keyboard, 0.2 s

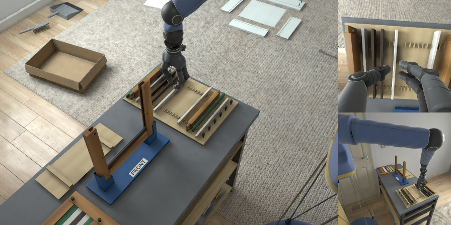R -4 1103 1117, 0 100 0, 80 0 -60, 18, tips 0 -21 176, 15 20 178, -15 20 178. Base. Camera 1189, -2 76 65, 100 2 0

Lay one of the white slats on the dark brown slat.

> a7 f14 s9 x1
